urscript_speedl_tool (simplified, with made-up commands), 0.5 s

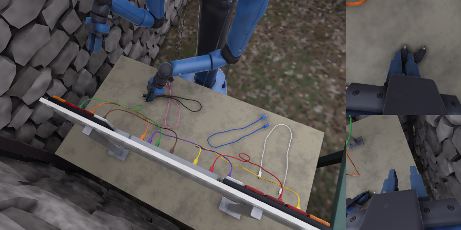R -399 746 632, -39 74 -54, -81 0 59, 26. L -180 1022 515, -46 86 -20, -40 0 92, 11. Base. Camera 1042, -5 93 37, 100 5 0

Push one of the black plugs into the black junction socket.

right: speedl(in_tool([0.000, 0.000, 0.000, 0.00, 0.00, 0.00]), a=5)
right: rq_move(183)
left: speedl(in_tool([0.041, -0.075, -0.094, 0.10, -0.01, -0.19]), a=5)
left: rq_move(255)
set_base([0.000, 0.000, 0.000])
